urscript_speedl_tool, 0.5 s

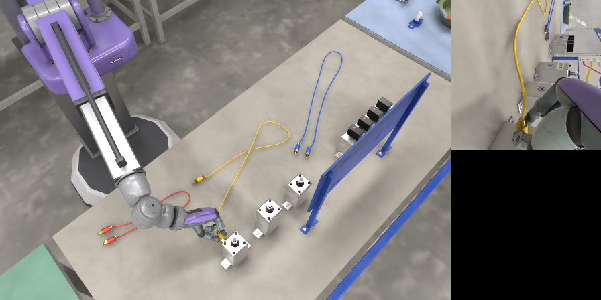R -62 998 324, 50 70 -51, 71 1 71, 0, tips 17 44 121, 15 66 123, 7 33 71, -8 28 64, -17 31 56. Base. Camera 1053, -4 85 52, 100 4 0

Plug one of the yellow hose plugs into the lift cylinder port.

speedl(in_tool([-0.007, -0.004, 0.009, -0.02, 0.00, -0.03]), a=5)
rq_move(255)
set_thumb([0.003, 0.002, -0.001])
set_index([0.000, 0.001, 0.002])
set_middle([0.000, 0.000, 0.000])
set_ring([0.000, 0.000, 0.000])
set_little([0.000, 0.000, 0.000])
set_base([0.000, 0.000, 0.000])
